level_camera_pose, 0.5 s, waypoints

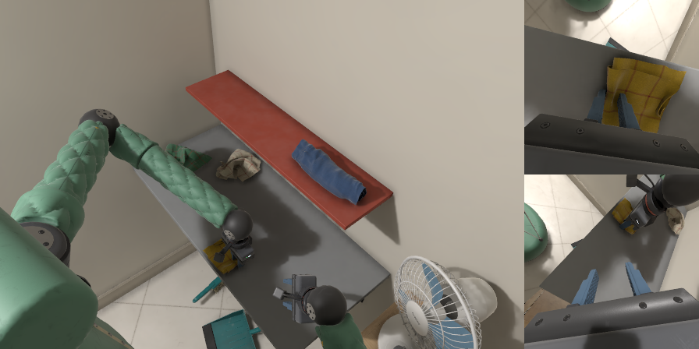R 71 1006 521, -35 76 55, 2 -58 82, 49. L -79 1150 711, -5 100 6, -61 -7 79, 23. Base. Camera 1164, 0 72 69, 100 0 0
R518751380465576555502442582049 L480787428495600506439493579023 B500500500

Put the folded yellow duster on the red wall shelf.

L479788429494600507439491578014
